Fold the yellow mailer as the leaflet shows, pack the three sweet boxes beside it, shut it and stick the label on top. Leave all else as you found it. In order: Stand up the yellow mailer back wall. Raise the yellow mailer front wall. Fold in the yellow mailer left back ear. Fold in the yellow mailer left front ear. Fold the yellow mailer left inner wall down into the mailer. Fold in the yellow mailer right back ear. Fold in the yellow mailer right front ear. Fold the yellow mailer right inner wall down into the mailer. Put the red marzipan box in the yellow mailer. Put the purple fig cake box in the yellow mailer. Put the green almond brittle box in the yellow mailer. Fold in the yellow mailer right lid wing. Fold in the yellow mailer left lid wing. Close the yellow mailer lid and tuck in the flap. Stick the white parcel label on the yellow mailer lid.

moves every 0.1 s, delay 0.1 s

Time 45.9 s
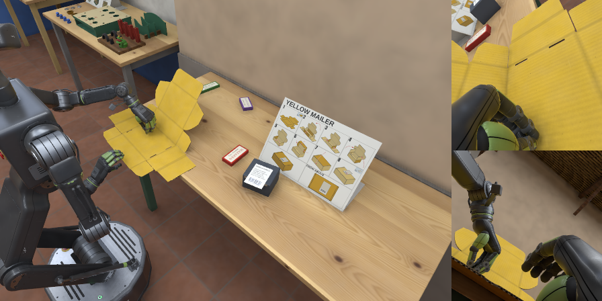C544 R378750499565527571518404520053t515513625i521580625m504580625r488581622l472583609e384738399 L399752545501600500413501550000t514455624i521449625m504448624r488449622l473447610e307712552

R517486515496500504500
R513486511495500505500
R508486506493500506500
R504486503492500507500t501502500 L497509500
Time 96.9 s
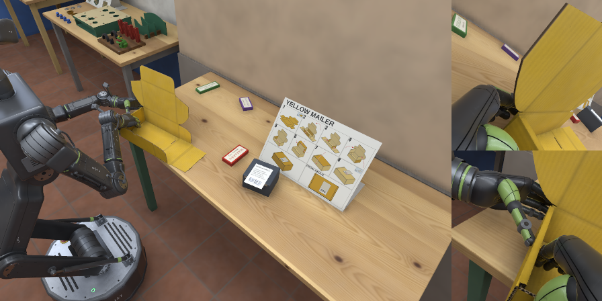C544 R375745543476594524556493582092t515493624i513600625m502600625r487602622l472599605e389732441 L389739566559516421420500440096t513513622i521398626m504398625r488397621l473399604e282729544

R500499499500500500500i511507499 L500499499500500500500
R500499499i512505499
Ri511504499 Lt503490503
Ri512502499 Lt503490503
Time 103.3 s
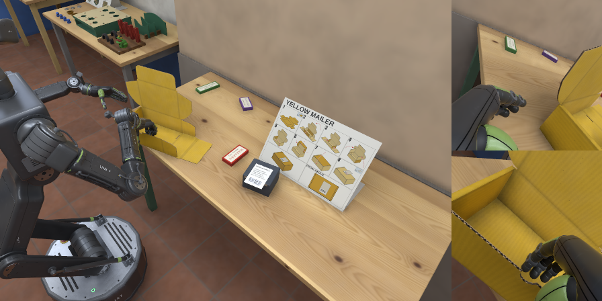C544 R402740522499600501535500594071t515492624i521578625m504577626r488579622l472576609e412721430 L355732580567544440432504427096t515512623i521394624m504393625r488393621l472396602e247715545

Ri500495500m499495500r500495500l500495500 L497490497516495493500
Ri500495500m499495500r500495500l500495500 L498491496515495492500
Ri500495500m500495500r500495500l500495500 L498491496515495492500
Ri500495500m500494500r500495500l501495500 L497491497515495493500
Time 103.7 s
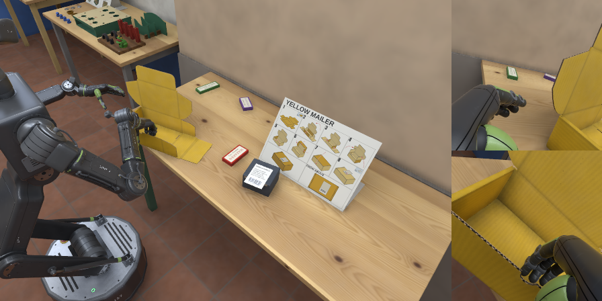C544 R402740522499600501535500594065t515492624i521573625m504572626r488574622l472571609e412721430 L354729580575549455438526426096t515512623i521394624m504393625r488393621l472396602e245718538

Ri500495500m500494500r500495500l501494500 L497491497515495493500
Ri500495500m500494500r500495500l500495500 L498490497515495492500
Ri500494500m500494500r500495500l500495500 L498490497515495492500
Ri500494500m500494500r500495500l500495500 L497491497516495493500
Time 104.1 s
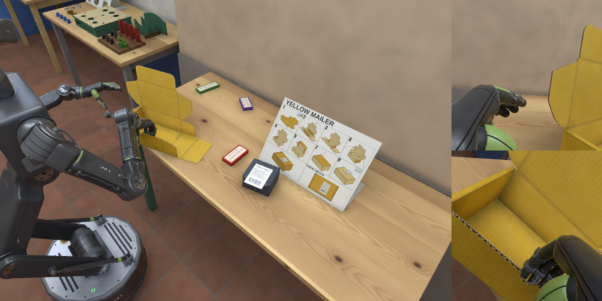C544 R402740522499600501535500594059t515492624i521566626m504564626r488568622l473564609e412721430 L353726580583549472448549430096t515512623i521394624m504393625r488393621l472396602e247724527

Ri500494500m500494500r500495500l500495500 L498491497516495493500
Ri500494500m500494500r500495500l500495500 L498491497515495492500
Ri500494500m500494500r500494500l500494500 L498491497515495492500t500496501i500504501m500503500r500503500l500501501
Ri500494500m500494500r500494500 L499493495511497501500t500495501i500506501m500505500r500505500l500503502
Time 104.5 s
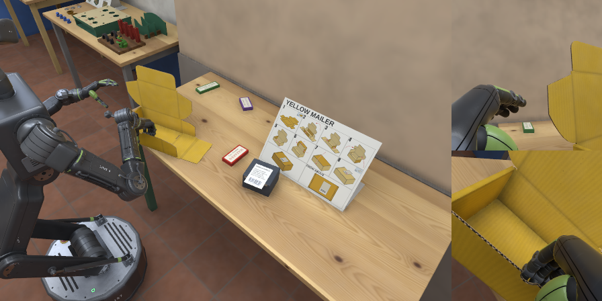C544 R402740522499600501535500594052t515491624i521559626m504557626r488562622l472558609e412721430 L352722580589544490459569441096t515512623i521394624m504393625r488393621l472396602e253731515

Ri500494499m500495499r500494500 L500496491503498512500i500505501m500505500r500505500l500504502
Rt500508502m500498499r500493500 L500497488499499517500t500495501i500503501m500501500r500503500e453467534
Rt501520503i499492496m501496497 L501497487498500518500t500499500i500501500m500502500e465469533
Rt501531502i499488494m501494496 L502496487499499518500e488485520
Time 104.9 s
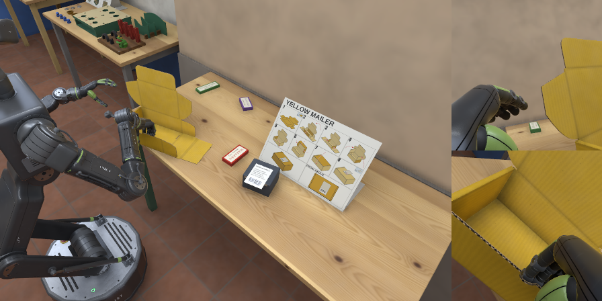C544 R402740522499600501535500594044t515493624i521552625m504551625r488554622l472553609e412721430 L352721577583556497452569446092t515506624i521400625m504398625r488398621l472400604e245725519

Rt501528500i499488494r500496500l500496500 L502495489499498518500
Ri500493497 L502496490499498518500i500499500
Rt501516496i500493499m500493500r500496500 L501496489499498518500
Rt501520491i499492498m500494500 L501497489499498519500
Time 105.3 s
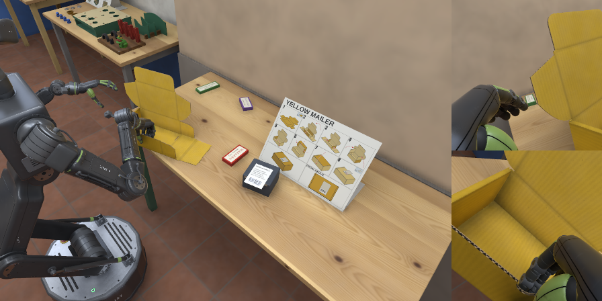C544 R402740522499600501535500594004t516524626i520541620m505545621r488549622l472551610e412721430 L353720572565576496436553444091t515506624i521400625m504399625r488399621l472400604e244723526

Ri498491497 L502497489499499518500
Rt501519492 L501497493499499512500
Rt501518494i498490495
Rt501517494i498490494 L500499498500500502500
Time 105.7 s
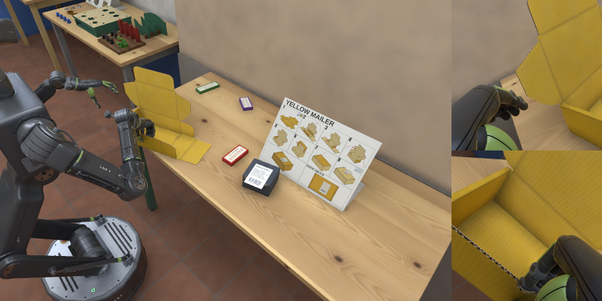C544 R402740522499600501535500593000t516527623i521540622m505541622r488547622l472549609e412721430 L353720568545589496426535442091t515506624i521400625m504399625r488399621l472400604e250723536

hold
hold
hold
hold
Rt501517495i498489494 L499499498
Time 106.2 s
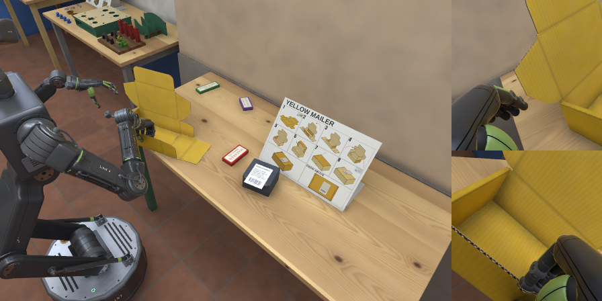C544 R402740522499600501535500593000t516527623i520540622m505540622r488546622l472549609e412721430 L353720567544590496426533442091t515506624i521400625m504399625r488399622l472400604e251722537

R499498498 L498498498
R498498497
R499499498
hold
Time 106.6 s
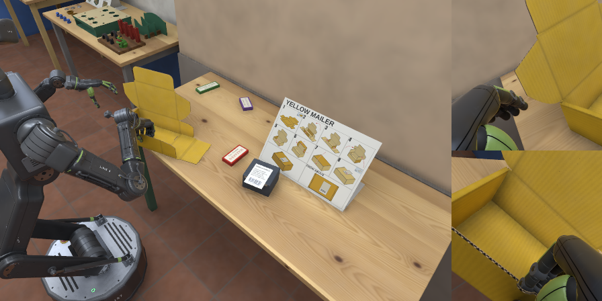C544 R402740522499600501535500593000t516527623i520540622m505540622r488546622l472549609e412721430 L352719567544590496426533442091t515506624i521400625m504399625r488399622l472400604e250722536

Ri498488493m500498499
R499499499500501500500
R497499498500503500500
R494499498500505500500
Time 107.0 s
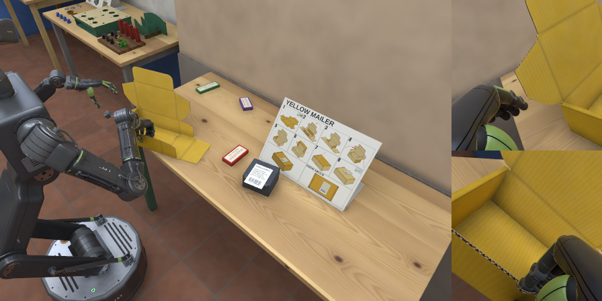C544 R402740522499600501536500593000t516527623i520539621m504540622r488546622l472549609e411721430 L352719567544590496426533442091t515506624i521400625m504399625r488399622l472400604e250722536

R493498498501507500500
R493498497500507500500
R493499497500507500500
R493499498500507499500t502517495i498487492
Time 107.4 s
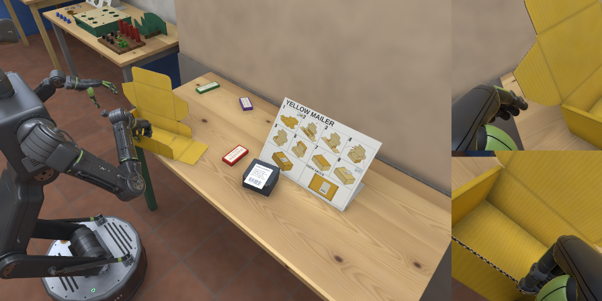C544 R398740521499600501546500589000t516527623i520539621m504540622r488546622l472549609e408724432 L352719567544590496426533442091t515506624i521400625m504399625r488399622l472400604e250722536

R493499498500507499500
R494499497500506500500
R494499497500506500500
R493499498500507500500
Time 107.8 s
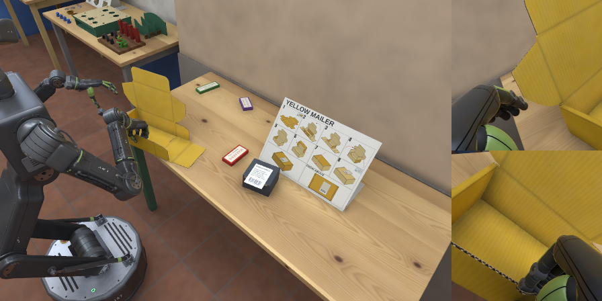C544 R396740521500600501555499584000t516526623i520538621m504540622r488546622l472549609e405725434 L352719567544590496426533442091t515506624i521400625m504399625r488399622l472400604e250722536

R493499498500507500500
R493499497500507500500t503517496m501497498
R493499497500507500500
R494499498500506500500
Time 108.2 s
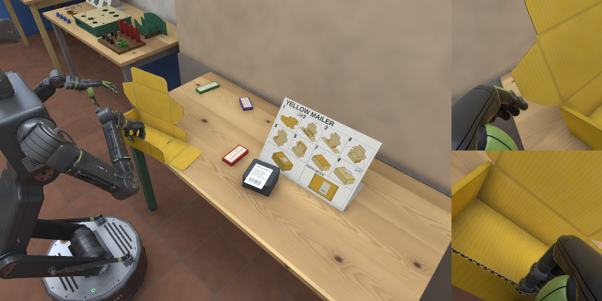C544 R392740520500600501563500577000t515526623i520538621m504540622r488546622l472549609e401727436 L352719567544590496426533442091t515506624i521400625m504399625r488399622l472400604e250722536

hold
hold
Ri498487492
hold
R500499498
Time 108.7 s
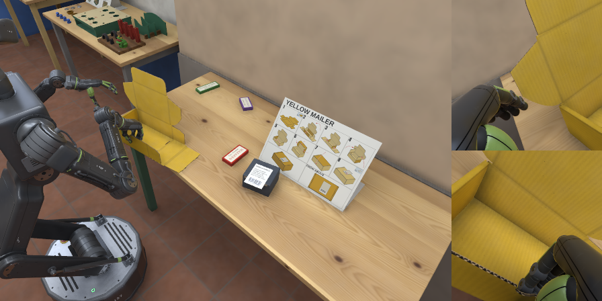C544 R391740520499600501566500575000t515526624i520538621m504540622r488546622l472549609e400728437 L352719567544590496426533442091t515506624i521400625m504399625r488399622l472400604e250722536

hold
R500499499501501500500
R501499500501504500500
R501499500500506500500
R501499500500507500500t503518495i498486491m501496497
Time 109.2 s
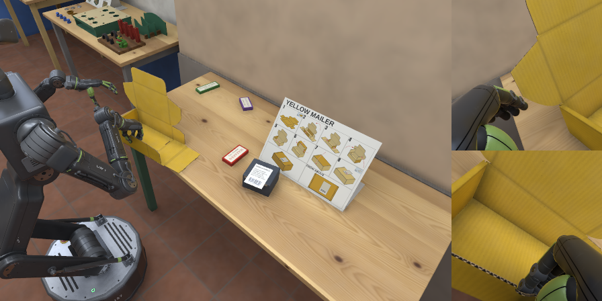C544 R391740520499600501568499573000t515525624i520538621m504540622r488546622l472549609e400728437 L352719567544590496426534442091t515506624i521400625m504399625r488399622l472400604e250722536

R500499500500506500500
R501499499500506499500
R501499499500507499500
R501499500500507500500
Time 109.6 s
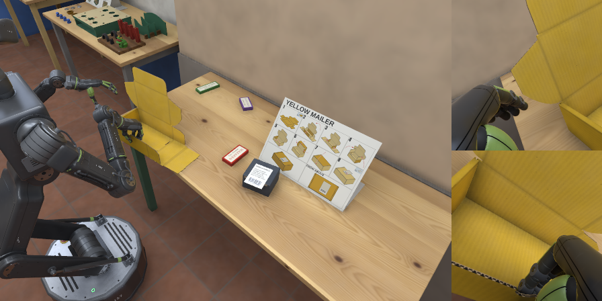C544 R392740520500600501575499566000t515525624i520537620m505541622r488546622l472549609e398728440 L352719567544590496426533442091t515506624i521400625m504399625r488399622l472400604e250722536

R501499500500506500500
R501499499501504500500
hold
hold
